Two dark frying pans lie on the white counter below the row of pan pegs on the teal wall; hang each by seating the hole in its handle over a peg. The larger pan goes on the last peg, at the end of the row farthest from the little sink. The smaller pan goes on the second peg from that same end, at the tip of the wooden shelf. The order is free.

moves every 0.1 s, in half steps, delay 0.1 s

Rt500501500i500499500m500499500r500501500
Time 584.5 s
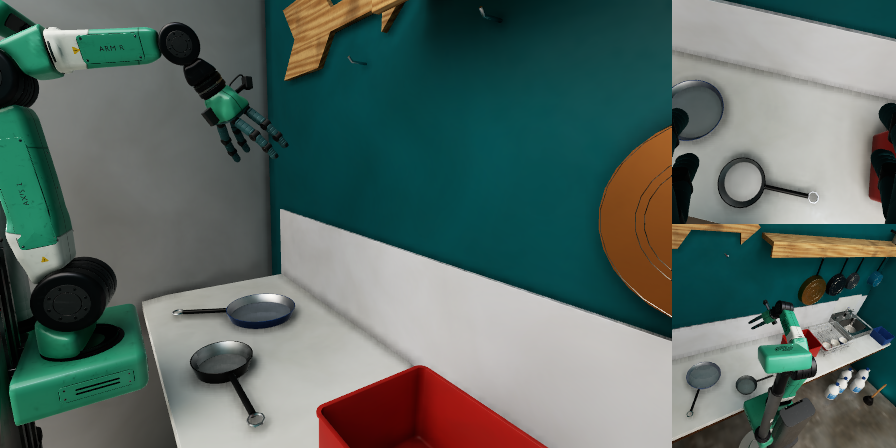C511 R456499460548578541571492430126t518426647i518574647m482574647r482426647e357471409

R502508510494494496500t500512500i500488500m500488500r500512500
R503520528486484489500
R504538548477470481500t500510499i500490499m500490499r500510499
R505554566469458475500t500506499i500490499m500490499r500510499
R501562574465452468500t500506500i500489500m500489500r500511500
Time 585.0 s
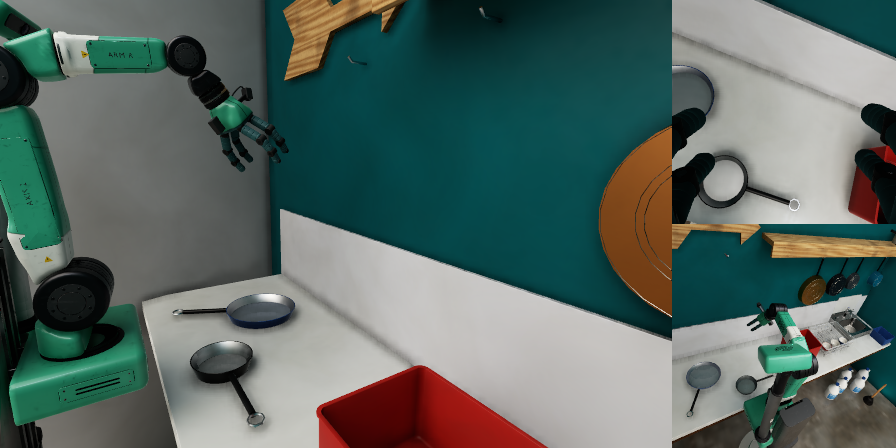C511 R456506469550578538581473448103t518440646i518559647m482559647r482441647e361471408

R497564576466448464500t500506500i500488500m500488500r500512500
R491562570470448463500t500506500i500488500m500488500r500512500
R487560565472448463500t500507500i500488500m500488500r500512500
R483560563474446463500t500508500i500488500m500488500r500512500
R481558559478444463500t500509500i500488500m500488500r500512500
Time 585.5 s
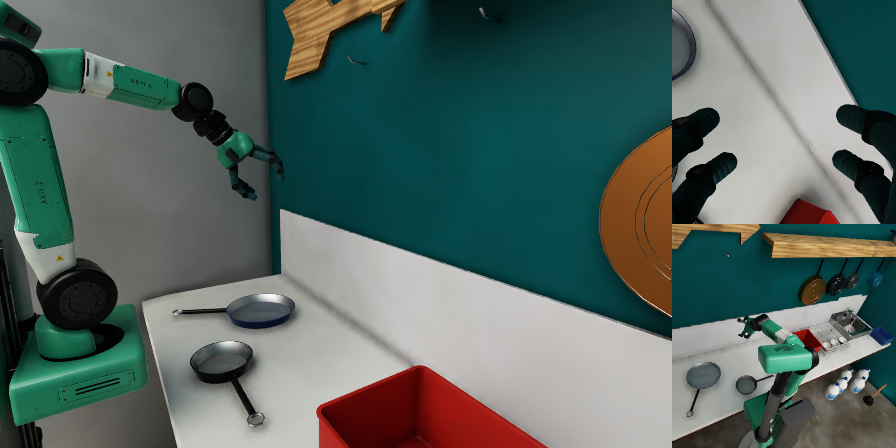C511 R454522488556571542578438500074t518451646i518541647m482541647r482459647e366470407

R475558555480444463500t500509500i500489500m500489500r500511500
R472558553482444463500t500509500i500495500m500495500r500505500
R468560553482442463500t500512500i500496500m500496500r500504500
R465562554484442463500t500501500
R461564554486442461500t500507499i500485497m500485497r500515497
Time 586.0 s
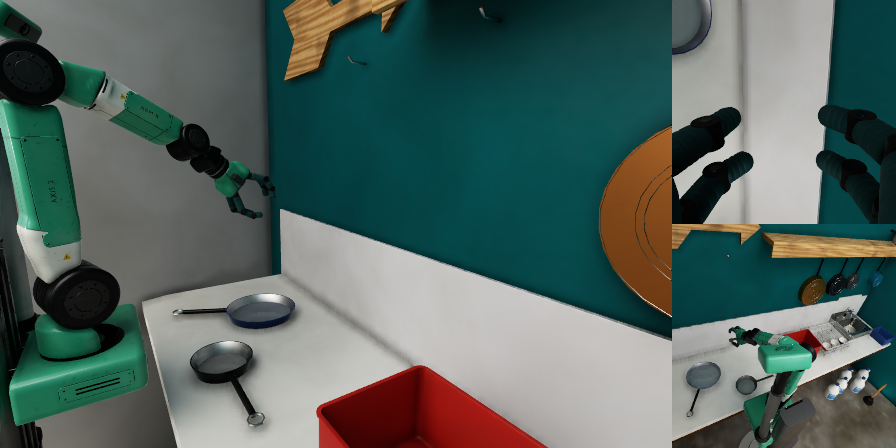C511 R447536501553562558545421542050t518465647i518531647m482531647r482469647e369470409

R457564554488442461500t500505500i500499500m500499500r500501500
R457562554488442461500t500511498i500488497m500488497r500512497
R460560552488442459500t500502500i500506501m500506501r500493501
R462556550486442459500i500506501m500506501r500494501
R466552546486442459500
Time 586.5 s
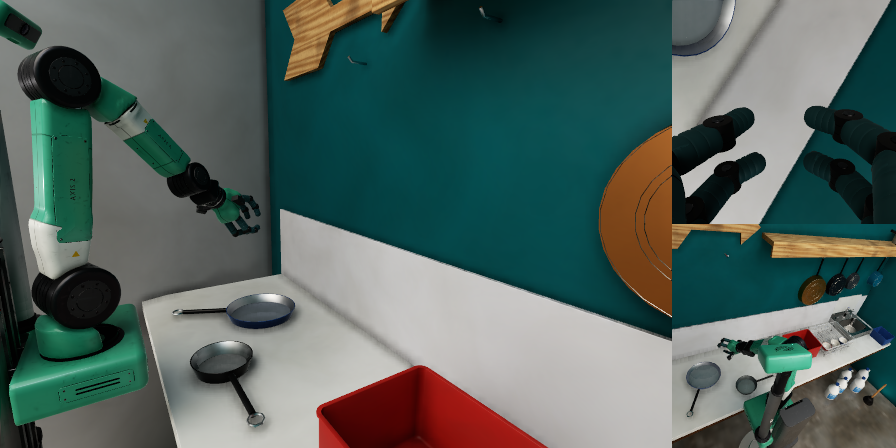C511 R436553516537553577482423561039t518471646i518526646m482526646r482473646e380470423

R468548543488442461500t500499501
R470548539488442463500
R468546537488440465500
R468546537487438467500
R468546535489436469500
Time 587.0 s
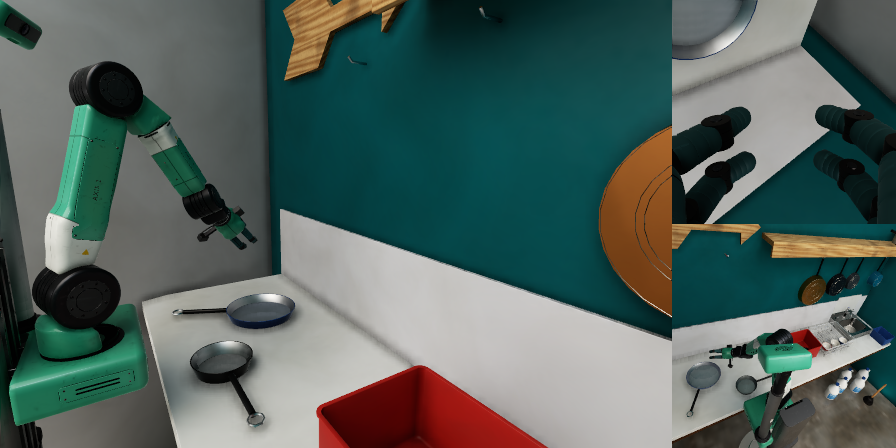C511 R427565526513553584434442547044t518470647i518530647m482530647r482470647e389472434

R470546533489436469500
R471544531491436470500
R471544531493434472500
R473546529493434472500
R477546527495436472500
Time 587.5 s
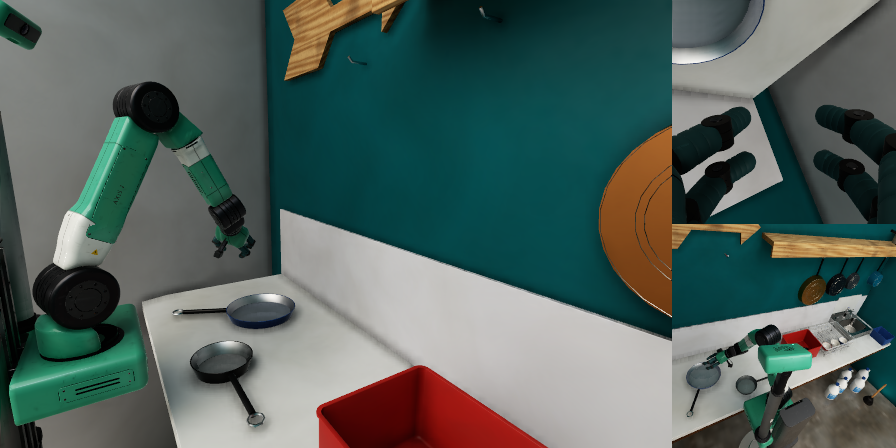C511 R418577534481560577406467502044t518470647i518530647m482530647r482470647e401478448

R477546525495434472500
R477546525495434474500
R477546525495434474500
R477546525495436474500
R475548525495436474500
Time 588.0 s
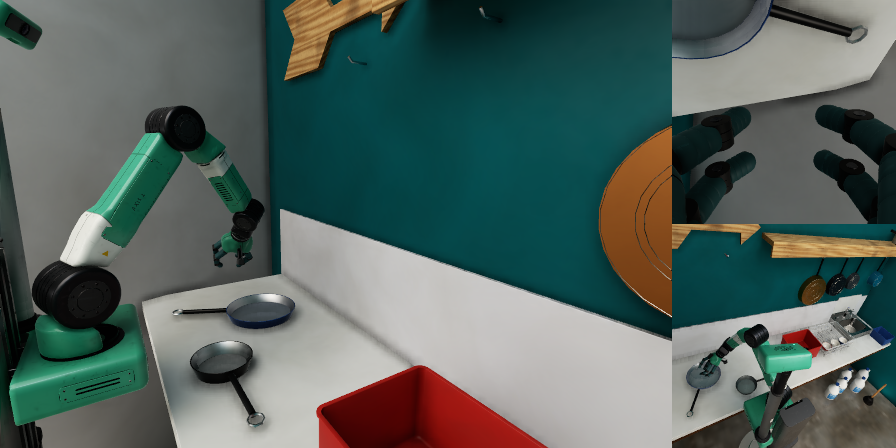C511 R411590541455573552419491443044t518470647i518530647m482530647r482470647e409490465

R475550525495434474500
R475554525493434474500
R475556523493434474500
R473558523493434474500
R473562523493434472500
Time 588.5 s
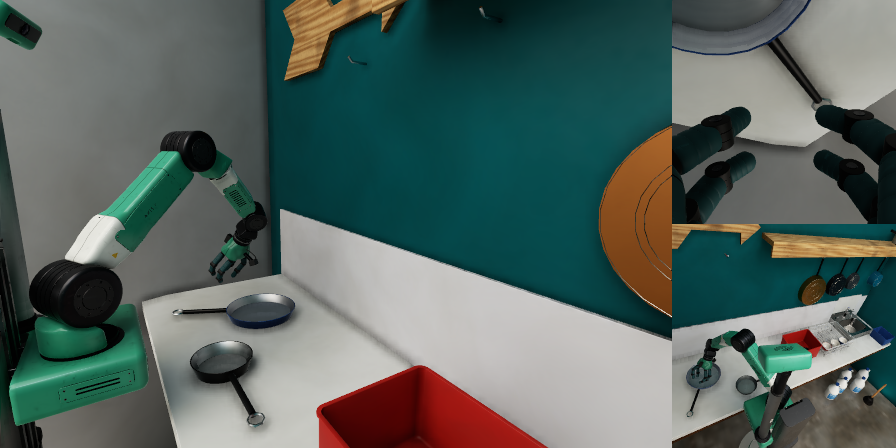C511 R404605546452586519465501406044t518470647i518530647m482530647r482470647e408503482

R475572523495440474500
R477580519495450480500
R483574511497464486500
R492556506498482492500
R498530502500494496500
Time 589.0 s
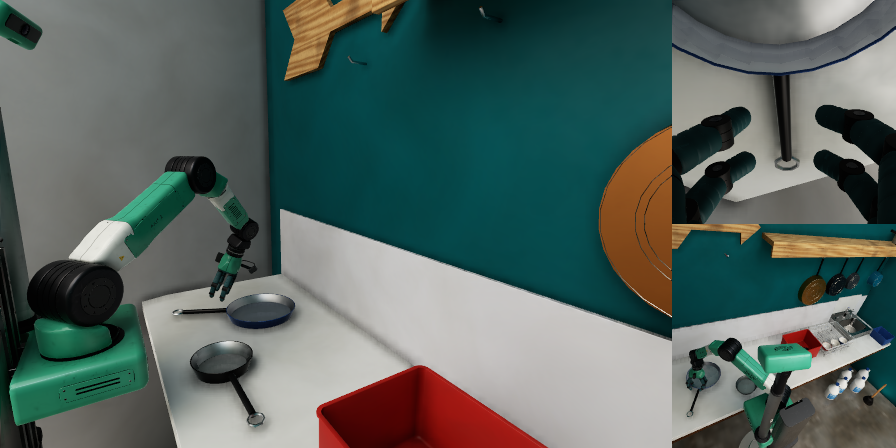C511 R400623550464593498504500400044t518470647i518530647m482530647r482470647e403517495

R500512500
hold
hold
R500502500t500502500i500499500m500499500r500501500
R498516500t500505500i500495500m500495500r500505500
R496530500t500505500
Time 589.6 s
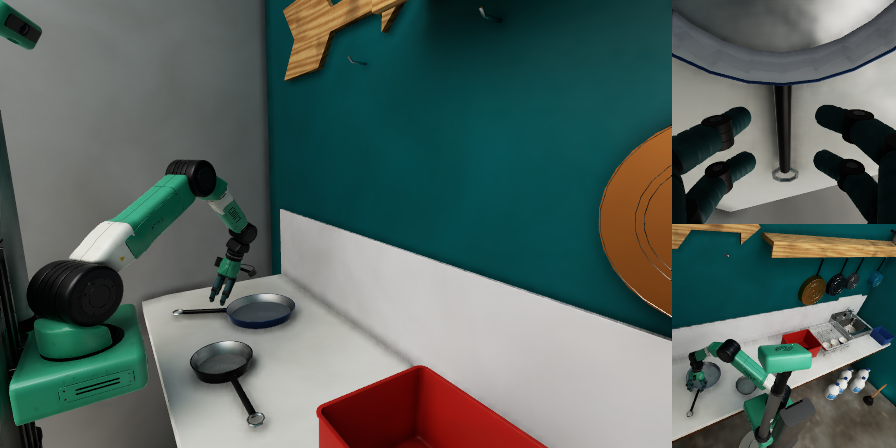C511 R399625550464593498505500400043t518470647i518530647m482530647r482470647e403518496

R494542500t500505500i500495500m500495500r500505500
R494546500t500505500i500495500m500495500r500505500
R496540500t500505500i500495500m500495500r500505500
R500530500t500505500i500495500m500495500r500505500
R500518500t500505500i500495500m500495500r500505500
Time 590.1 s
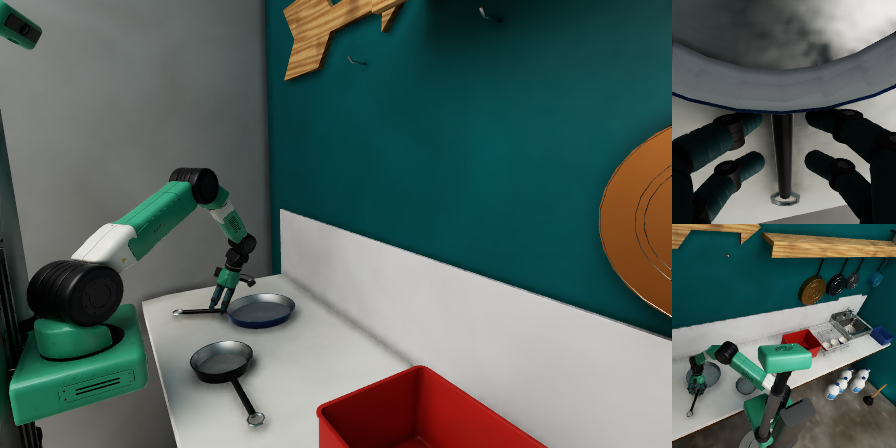C511 R398635550464593498505500400027t518479647i518522646m482522646r482478646e403524499

R500510500500502500500t500505500i500495500m500495500r500505500
R500508500t500505500i500495500m500495500r500505500
Rt500506500i500495500m500495500r500505500
Rt500506500i500495500m500495500r500505500
Rt500506500i500495500m500495500r500505500
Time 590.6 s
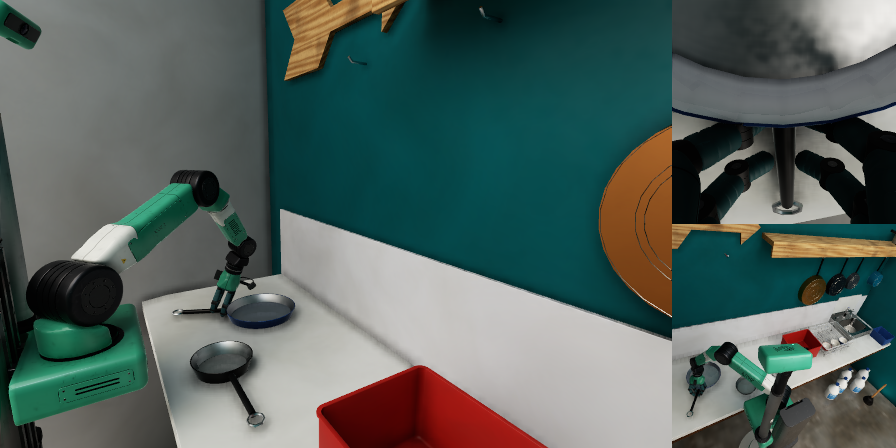C511 R399637550465594499504500400016t518486647i518518647m482514647r482486647e403525500

Rt500506499i500494500m500498500r500505500
Rt501507499i500494500m500500499r500500499
Rt501502499i500494499m500500499r500499499
Rt501507497i500492497m500491497r500509497
Rt500517491i500477489m500475489r500524489
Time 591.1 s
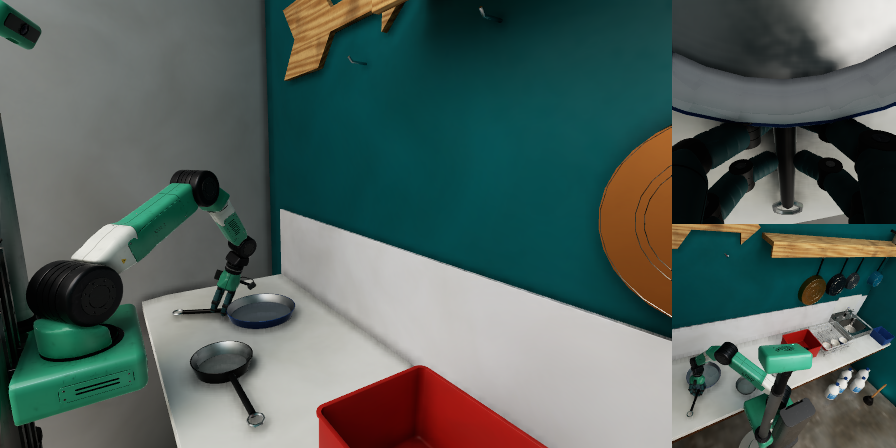C511 R399637550465594499504500400009t518488647i518513647m482513646r482488646e403525500

Rt500527484i500465478m500463478r500536478
Rt500529482i500462474m500461474r500538474
Rt500528483i500463475m500462475r500537475
Ri500463476
hold
hold
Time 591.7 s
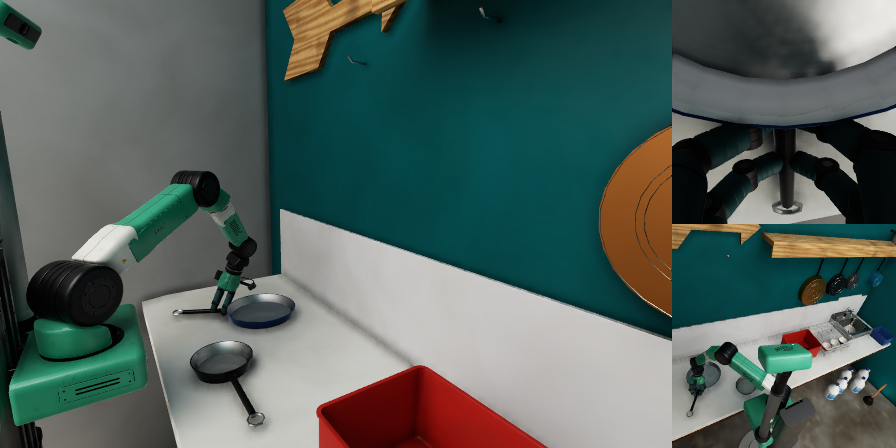C511 R398637550464593499504500400005t518491646i518511646m482511645r482491645e404525500

hold
R500502498
R500494498
R500480500
R500462500
R500444500
R500434500
R502430500i500462474m500463477
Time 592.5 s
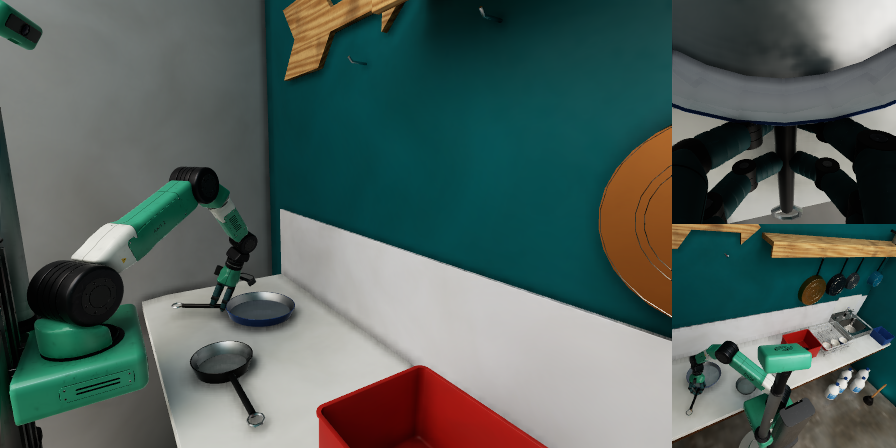C511 R398631550462593498504500400005t518491646i518512646m482511645r482491645e403522498

R502442500
R502466500
hold
hold
hold
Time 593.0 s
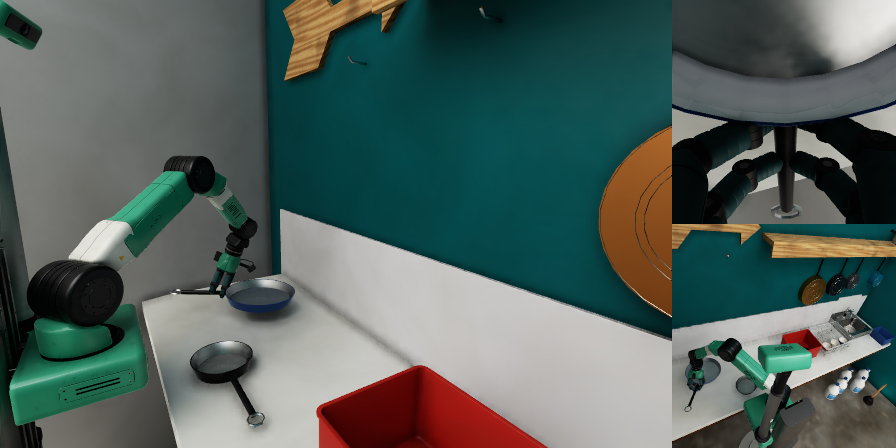C511 R398620550462593498504500400005t518491646i518512646m482511645r482491645e402515494

hold
R504474500500502494500
R508448498502506496500
R520424493504516500500
R531418487506524508500
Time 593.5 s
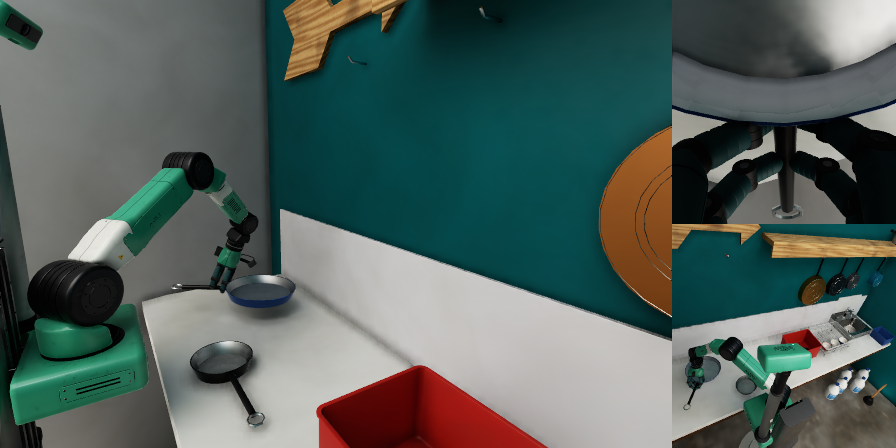C511 R399614550461592501501501400005t518491646i518511646m482511645r482491645e403513492

R539426486507530512500
R541438486507532514500
R541446484507532514500
R541450484509532514500
R539452484509532514500
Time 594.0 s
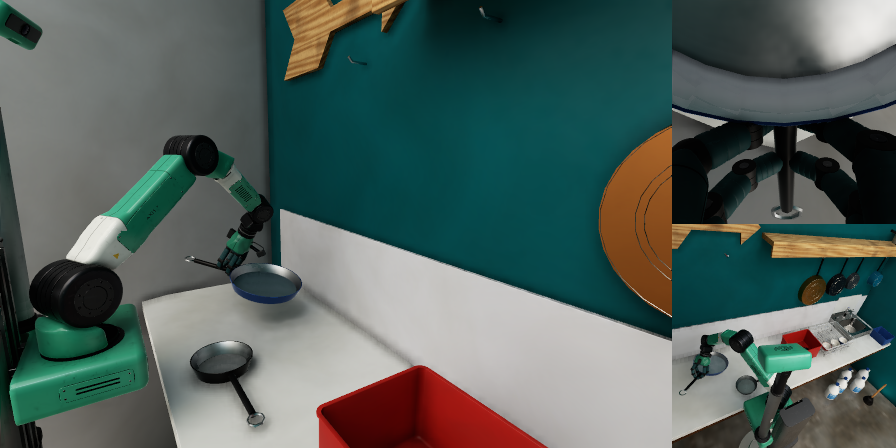C511 R410596547449583522470506405005t518491646i518512646m482511645r482491645e411501478

R539454484509532512500
R539456484511532513500i501462473m501464478r501537476
R539458484511532513500
R539458484511532513500
R539458484512532511500
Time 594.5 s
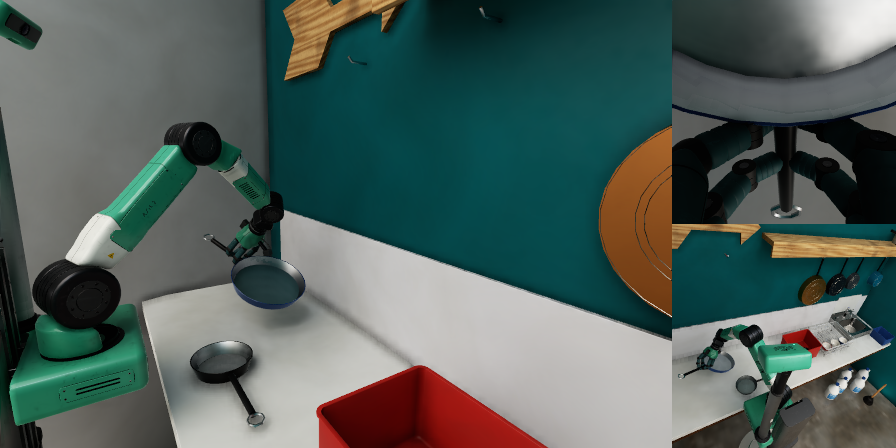C511 R419586544446572544445509417005t518491646i518512646m482511645r482491645e415496469

R539460482512532511500
R539460482512532511500
R539460484512532511500
R537460486514532511500
R537462484514532509500
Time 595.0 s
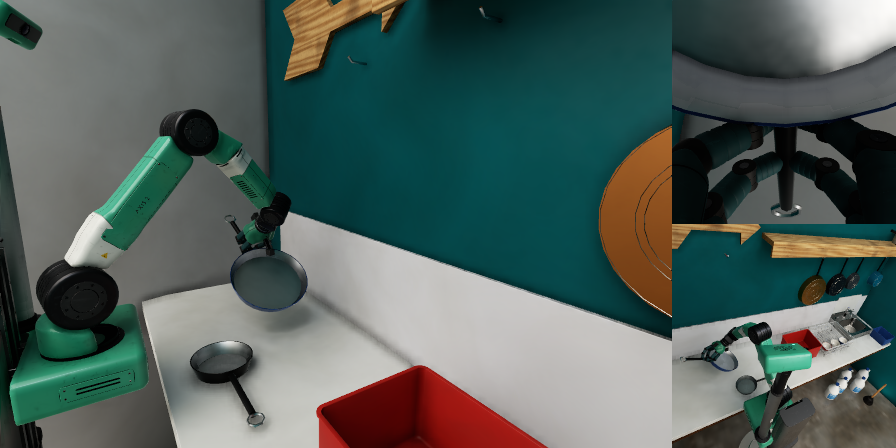C511 R431574540455556570420509441005t518491646i518512646m482511645r482491645e418489457

R539462484516532507500
R539460484516532507500i501461472m501464478r501537475
R539460484516532507500
R539460484516532507500
R539460486516532505500
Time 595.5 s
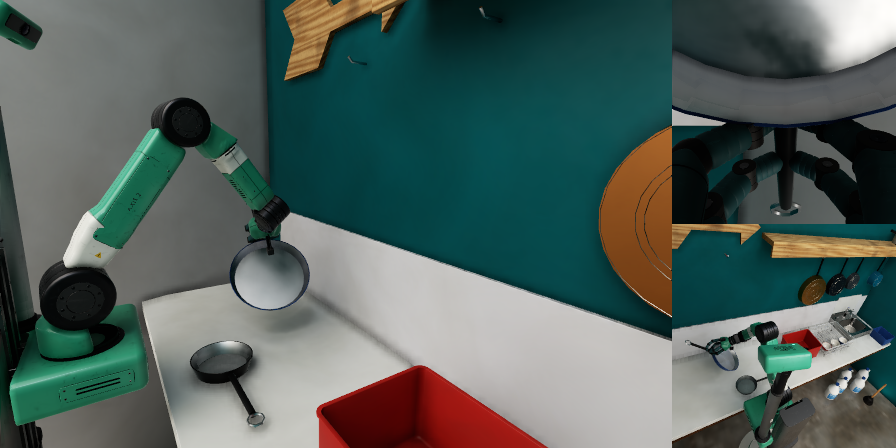C511 R442564537475540588406509469004t518491646i518511646m482511645r482491645e416485449

R539460486516532503500
R539460486518532503500i501461472m501464478r501537475
R539460484518532503500i501461472m501464479r501537475
R539458486518534501500
R539458486518534499500
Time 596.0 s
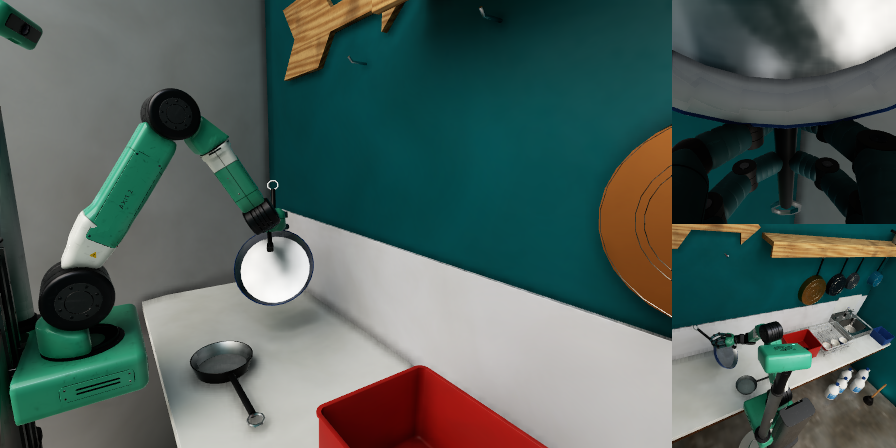C511 R453553534502522598400509500004t518491646i518511646m482511645r482491645e413481444

R539458486518532499500i501461472m501464478r501537475
R539456486518532499500i501461472m501464478r501537475
R541456486518534497500t499526484i501461472m501464479r501537475
R541454486516534495500i501462472m501464478r501537475
R541454486516534495500i501461472m501464478r501537475
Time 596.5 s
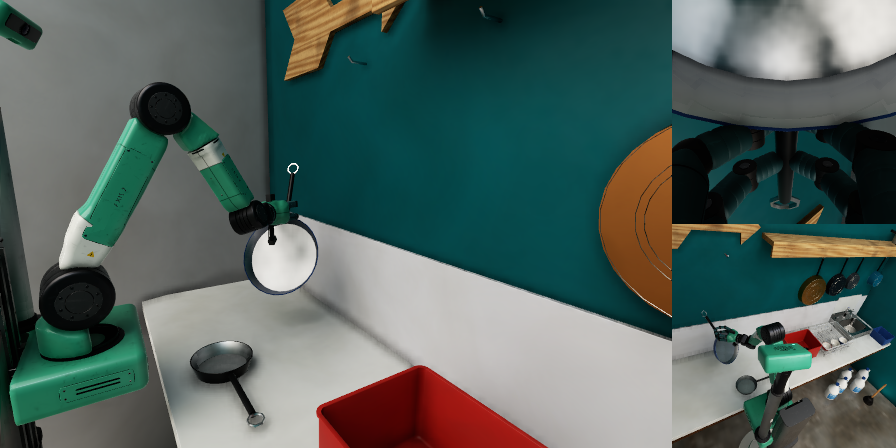C511 R464542530531504595405508531001t518493645i518510646m482511646r482491645e409479442

R541454484516534495500t499524485i501463473m501463478r501537475
R541452484516534493500t499522486i501466475m501463477r501538474
R541450486516534493500i501467476m501464479r501537475
R541450486516534493500i501467476m501464479r501537475
R541448486516534491500i501467476m501464478r501537475
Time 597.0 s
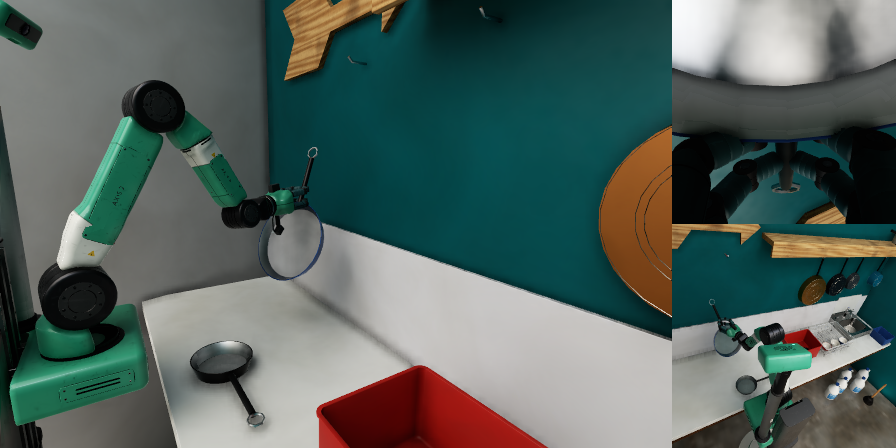C511 R476530526558487580419506559000t518495644i518507644m482511646r482491645e406478444

R543446486514534491500t500522487i501467477m501463478r501537475
R543442486514534491500i501467477m501463478r501537475
R543438484515532489500i501467476m501463478r501537474
R541432488512530491500i501467476m501463478r501537474
R538430492510526492500t499521487i501467476m501463478r501538474
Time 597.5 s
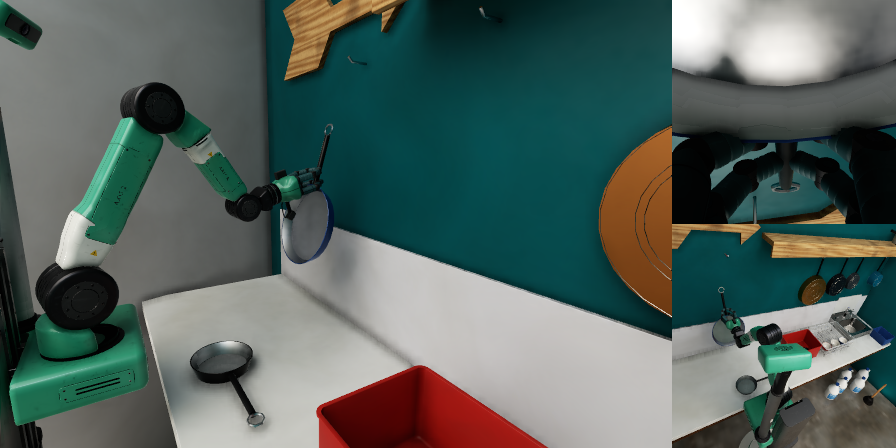C511 R488514522576470557441504580000t518495644i518507644m482511646r482491645e404479447

R526440497506516496500i501467477m502463478r501538474
R514458499504506498500i501467477m502463478r501538474
R506476500i501467477m502464478r501537474
R500490500500500500500i501467476m502464478r501538473
Ri501467477m502463478r501538473
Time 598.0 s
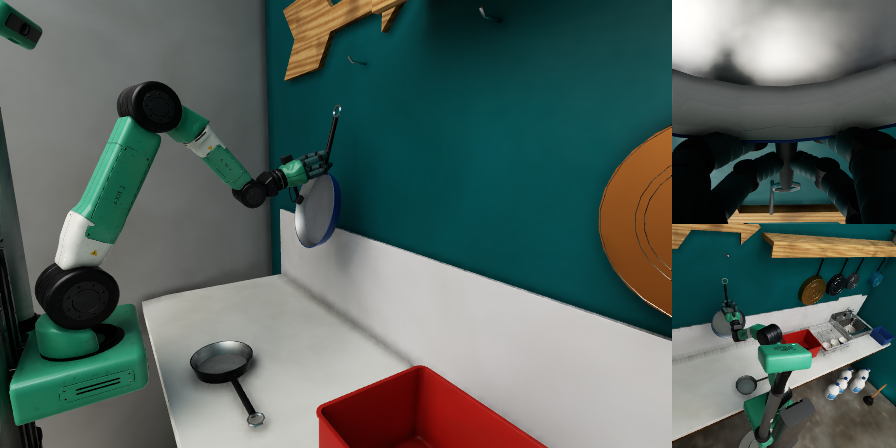C511 R493505521580467551447502585000t518495644i518507644m482511646r482492645e403478446

R498498500500500502500i501467477m502463478r501538473
Ri501468477m502463478r501538474
R500496500502500502500i502468477m502463478r501538474
Ri502468477m502463478r501538474
Ri502468477m502463478r501538473
R500486494500500500500t499521488i502468477m502463478r501538473
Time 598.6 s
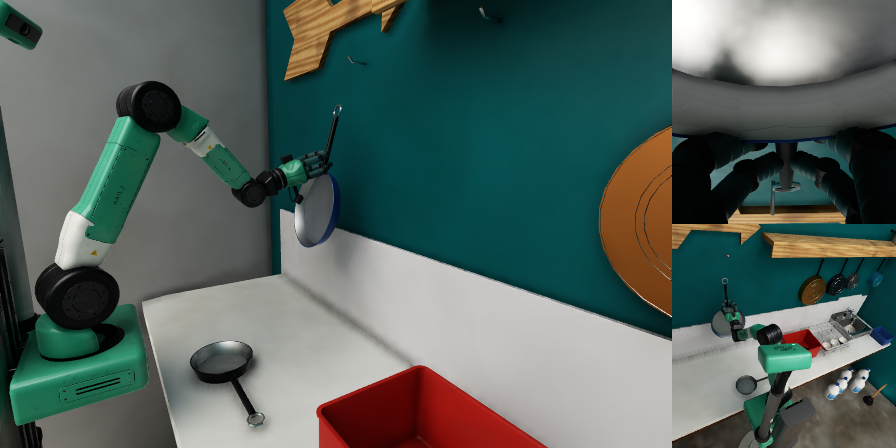C511 R492505521580467550447500585000t518495644i518507644m482511646r482492645e403478446

R505466488502500496500i502468477m502463478r501538473
R511438480506498490500i502468477m502463478r501538473
R521412479509496482500i502468477m502463478r501538473
R527398481511494480500i502468477m502463477r501538472
R529394487511494480500i502468477m502463477r501538472
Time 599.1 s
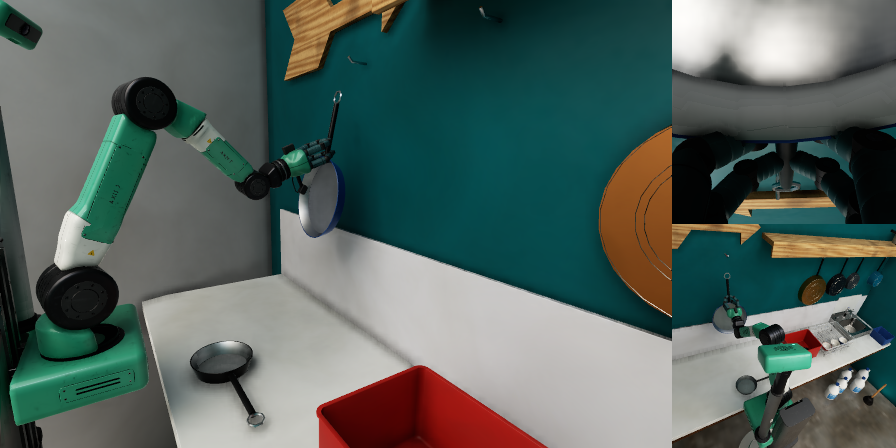C511 R495494518577460550446501584000t518495645i518507644m482511646r482492645e402477443

R522408495509496484500i502468477m502463477r501538472
R516422501i502468477m502463477r501538472
R518442507t500520488i502468478m502463478r501538473
R523460513i502468478m502463477r501538472
R531482519i502468478m502463477r501538472
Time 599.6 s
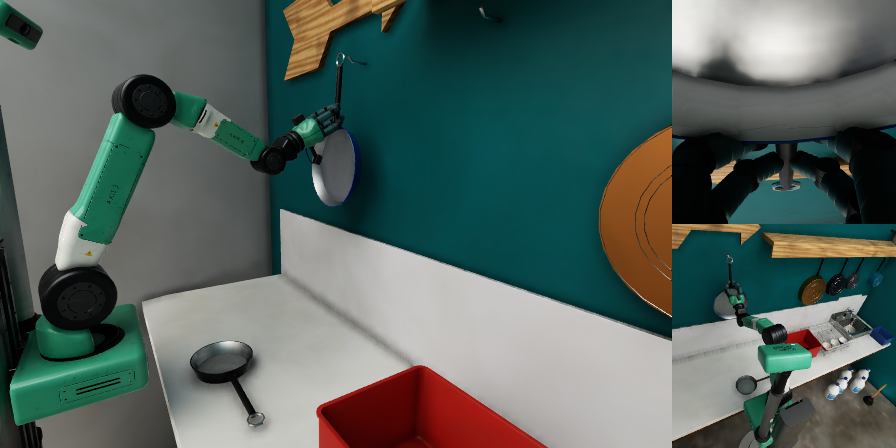C511 R501471518570449549443502582000t518495645i518507644m482511646r482492645e404477441

R535498522i502468478m502463477r501538472
R533504522502500498500i502468478m502463477r501538472
R531510519i502468478m502463477r501538472
R531514519t499520488i502468478m502463477r501538473
R531518517i502468478m502463477r501538473
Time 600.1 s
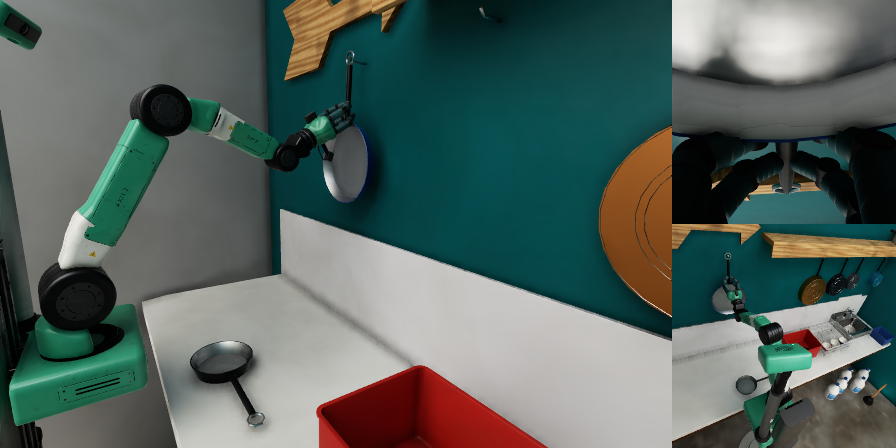C511 R510472523570448549443502582000t518495645i518506644m482512646r482492645e412482447

R520516509i502469478m502463477r501538472
R508514504i502469478m502463477r501538472
R502508502i502469478m502463477r501538472
R500506500i502469479m502463477r501538472
Ri502469479m502463477r501538472
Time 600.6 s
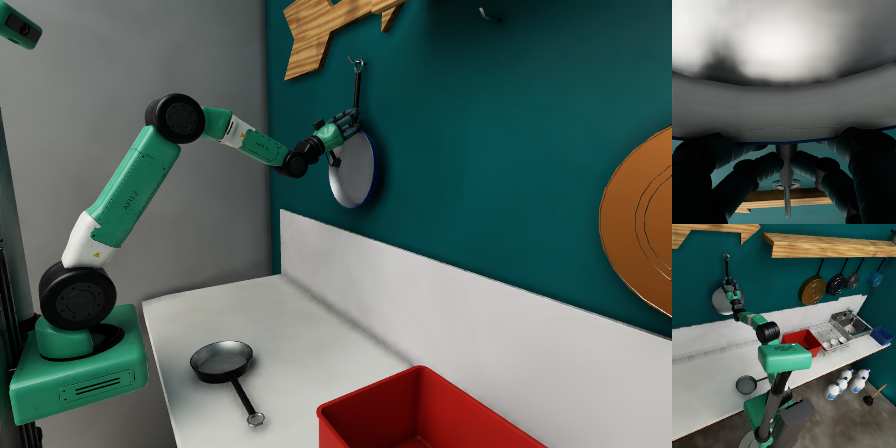C511 R513475525570448549443502582000t518495645i518506644m482511646r482492645e415484449

Ri502469479m502463477r501538472
Ri502469479m502463477r501538472
R500508500t500515492i501476485m501470484r501531481
R500506500t500505498i501491496m501489496r501511495
R502504502t500499500i500501500m500501500r500499500
Rt500497500i500503500m500503500r500497500
R502502500t500496499i500504499m500505500r500495500
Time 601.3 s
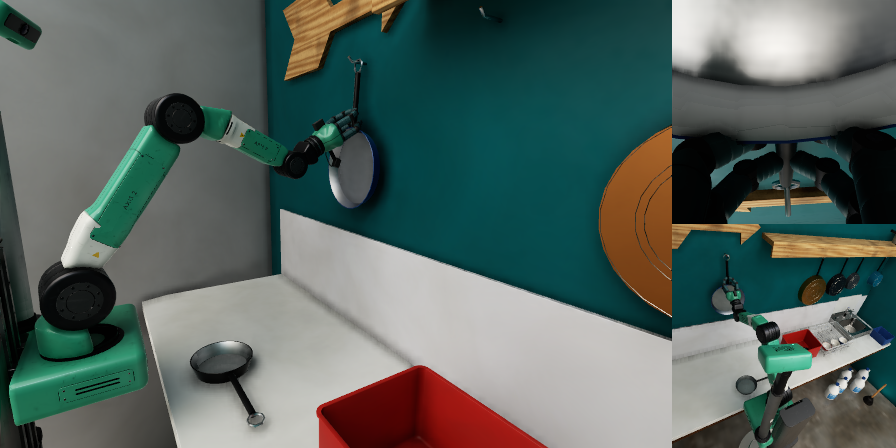C511 R513475525570448549443502582000t518494645i518508645m482512646r482491645e414484449

R500502500t500480500i500518500m500518500r500481501
Rt500474500i500524500m500521500r500477501
Rt500477500i500521501m500512500r500485501
Rt500493501i500508501
Rt500502501i500500501
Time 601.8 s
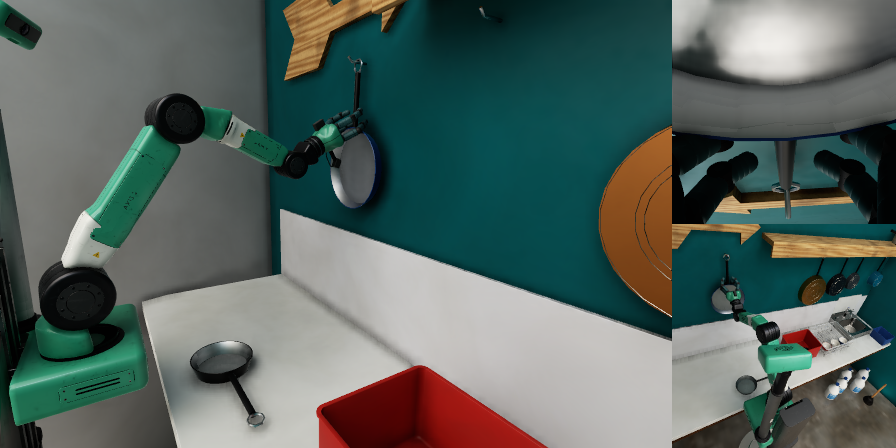C511 R513476525570448549443502582050t518466645i518532646m482531646r482470646e414484449

hold
hold
Ri500499500
hold
hold
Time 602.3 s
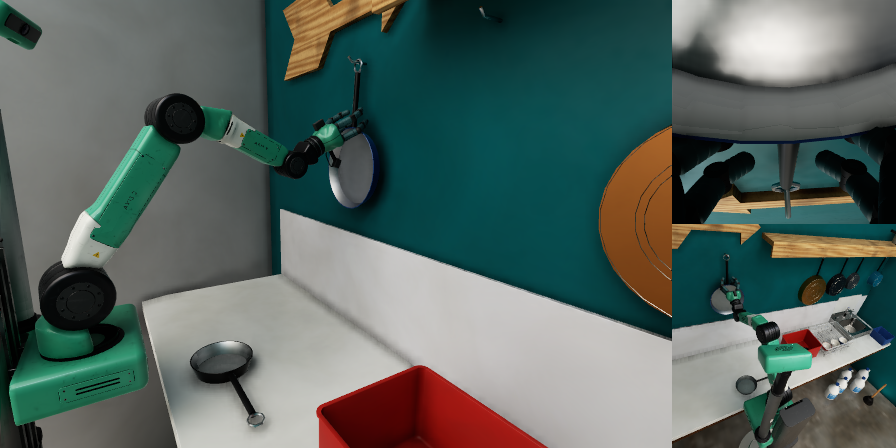C511 R513475525570448549443502582045t518470646i518530646m482531646r482470646e414484449

R486498493
R473498483
R451498470500500504500
R436504457500502508500
R420518444501508516500
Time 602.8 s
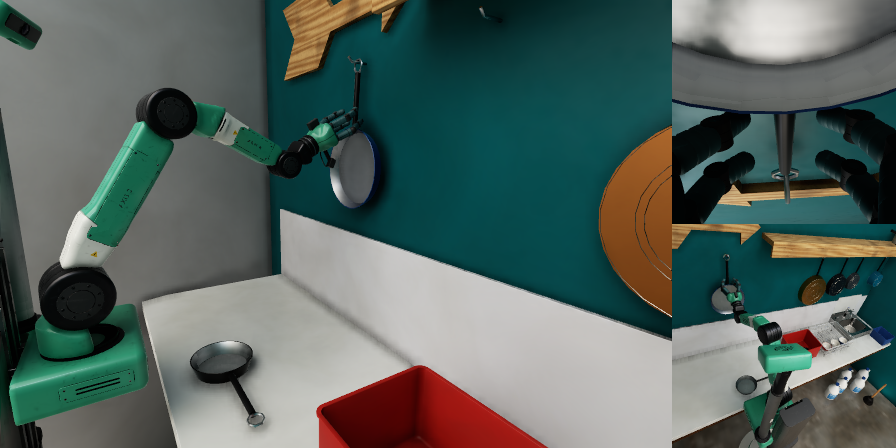C511 R506475521571450549444501583045t518470646i518530646m482531646r482470646e406478443

R415534436501512524500
R421554432503514532500
R431570433502516538500
R441584439502520542500
R447588444502522544500
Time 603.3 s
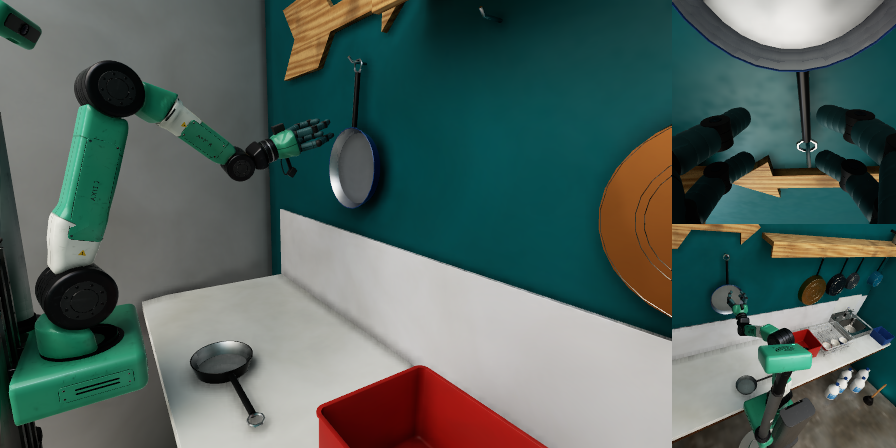C511 R487489504587470539455486588045t518470646i518530646m482531646r482470646e387471429

R454594448502522544500
R458596448502522546500
R462598450502522546500
R462600450502524546500
R464600452502526548500
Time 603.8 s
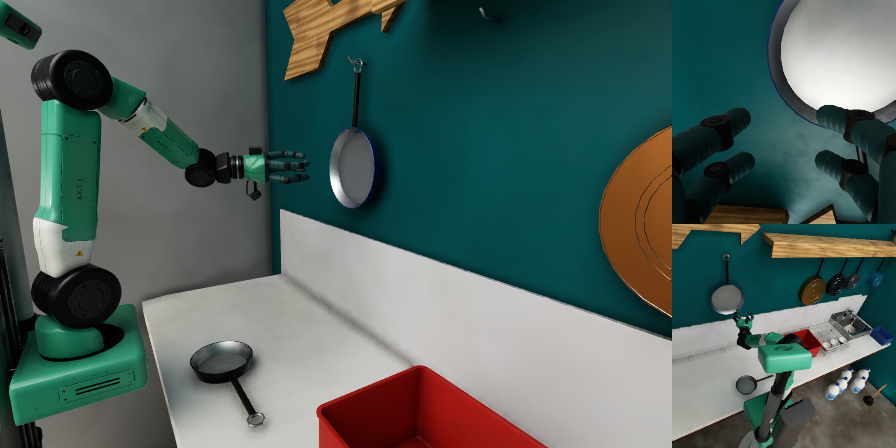C511 R475515489598506520482472594045t518470646i518530646m482531646r482470646e379470423

R464600454502526548500
R464602454502528548500
R466602454502530546500
R466602456500530546500
R464602456500530546500
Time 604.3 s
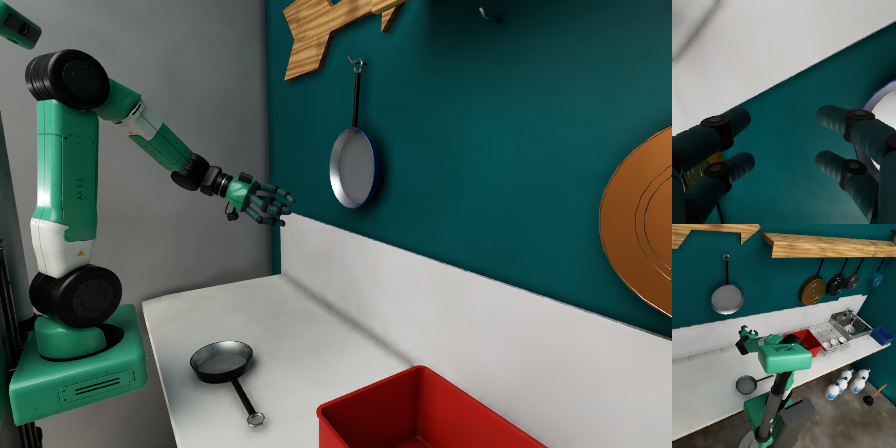C511 R466542476589546497518470594045t518470646i518530646m482531646r482470646e380470425

R464600458500532546500
R464602458498534546500
R466602460498534544500
R464604458498534542500
R464604460496532542500
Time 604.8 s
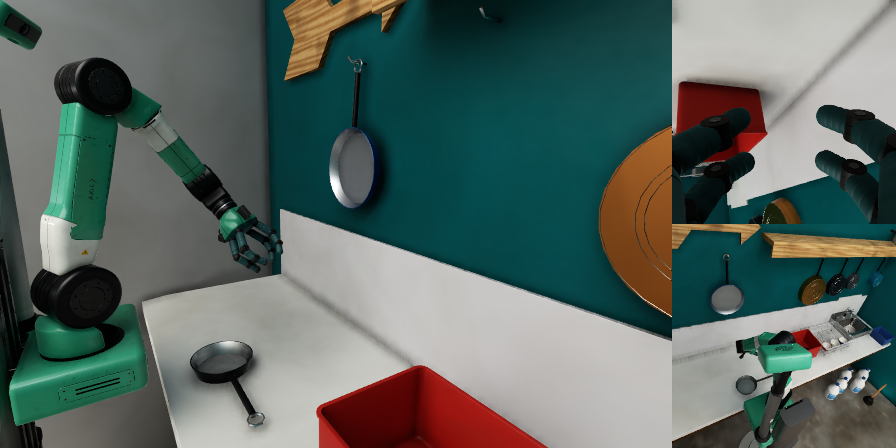C511 R456570464560576474554486583045t518470646i518530646m482531646r482470646e388472435

R464606462496532540500
R466606464496532538500
R466606464494532536500
R465606466495530532500
R467608468495526528500
